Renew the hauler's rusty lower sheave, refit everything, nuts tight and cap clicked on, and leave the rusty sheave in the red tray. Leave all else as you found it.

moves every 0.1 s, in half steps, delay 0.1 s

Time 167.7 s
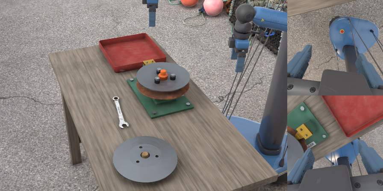C536 R509684652500600500501500600094e579650682 L598705591500600500501500600094e676659604

hold
R500494500 L500494500
R500484500e500484500 L500484500e500484500
R500476500e500474500 L500478500e500474500
R500482500e502478501 L502482501e502476501
R502494501
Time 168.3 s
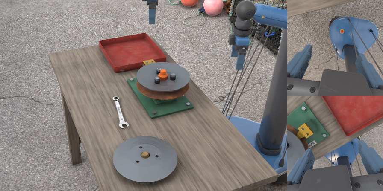C536 R509680652500600500501500600094e579646682 L598701591500600500501500600094e676655604

hold
hold
hold
R500514513500484500460 L488500519500512500460
R499530529500466500460 L474502541500526500460
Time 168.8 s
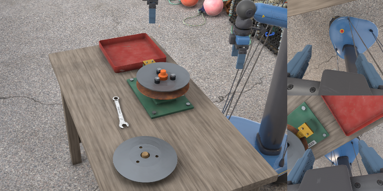C536 R509681654500600500496500600094e580647683 L597701593500600500505500600094e676655602

R499548545500448500460 L461504563500542500460
R499564558500434500500 L447504581500554500460
R497572566500426500500 L442504591500558500464
R496574568500422500462 L443504594502558501500
R498574569500420500500 L443504594503560499500
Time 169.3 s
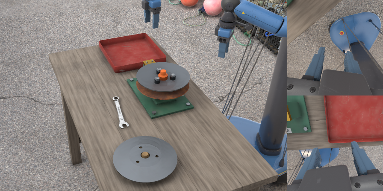C536 R509696667500600500445500583059e583651689 L585703612500600499546501589036e662661588

R499572567500422500500 L443504594501560498500
R501568564499426502500 L443504592500560500500
R499562558501430503500 L443504592502560501500
R499548545502446501500 L443504592502560501500
R498532530500464500500 L442502591502560501500
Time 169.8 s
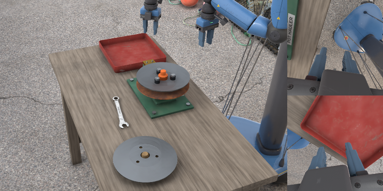C536 R508716685500600500403500525042e587655698 L568704640500600499590500543035e631667597

R499514515500482500500 L443502588502558501500
L448504583502554501500
L460502565500542500500
L474500543500528500500
L487500520502514501500
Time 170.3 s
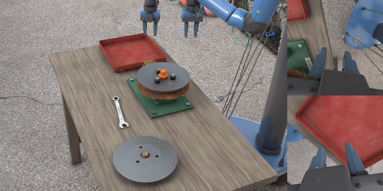C536 R508718688501600500401501517042e587655698 L555705660500600499600500500035e615664610

hold
hold
hold
hold
B501501502
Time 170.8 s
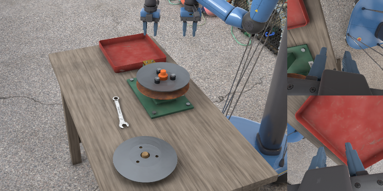C536 R508718687500600500401500517042e587655698 L555705660500600500600500499035e615664610

B505503507
B511507514
B517511521
B521514527
B525517533
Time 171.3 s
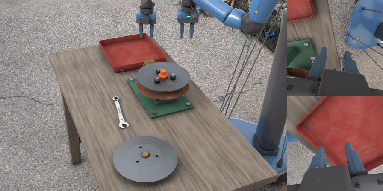C536 R500718674500600500401500511042e577655690 L548705650499600500600501505035e610664604

B528520537
B531521541
B532522543
B532523544
B532523543
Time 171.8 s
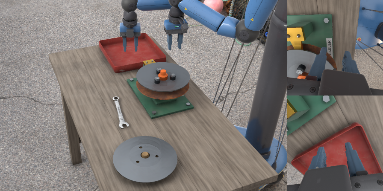C536 R481718637501600500400500495042e555655665 L532705621500600500598500521035e602664585

B531521541
B529520538
B525518534
B521515529
B517511524
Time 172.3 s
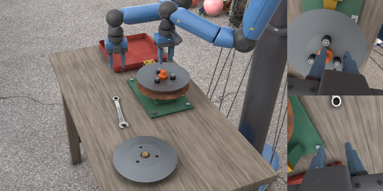C536 R469718602501600500402501481042e539655640 L522705593500600500594500534035e596664568

B513508517
B507504510
hold
hold
hold
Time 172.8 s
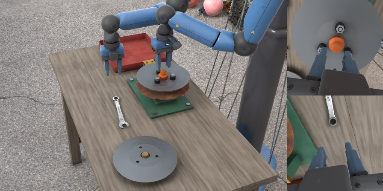C536 R467718594501600500403501478042e536655634 L521705587500600500593500537035e596664564

hold
hold
hold
L498520499
L501538503
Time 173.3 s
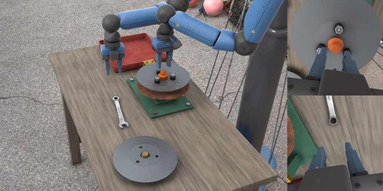C536 R468718594501600500403501478042e536655635 L521707587500600500593500537035e596664564

L503540504
L502532501
L503518499
hold
L500500500
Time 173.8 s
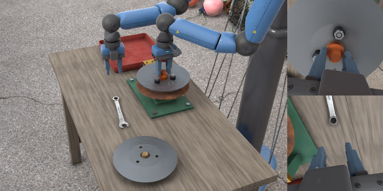C536 R468718594500600500403500478042e536655635 L521714587500600500593500537035e597665564

L498500499500500500465
hold
hold
L502498501
hold
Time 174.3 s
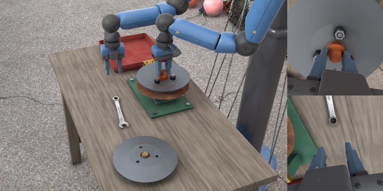C536 R468718594500600500403500478042e536655635 L521714587500600500593500537023e597665564

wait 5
L499498502
hold
hold
L499482502
R501498498 L500468500
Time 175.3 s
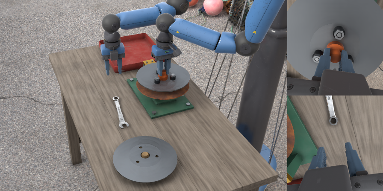C536 R468718594501600500403501478042e536655635 L521713587500600500593500537022e597665564

R505492487 L503458499500498500500
R508486468 L508464497500494500500
R512478446 L522470489500484500500
R515474431 L539482477500474500500
R516470421 L559492463500462500500
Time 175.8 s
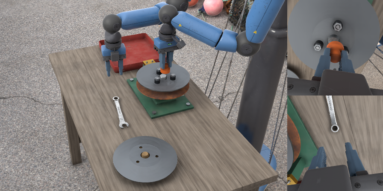C536 R470715585500600500403500478042e536653631 L524704586499600500589501546022e598665563

R517468419500498500500 L578500453501452498500
R517468423 L586510450501448498500
R515472431 L588516451498448499500
R511478447 L586520450498446499500
R507486465 L586522452500446500500
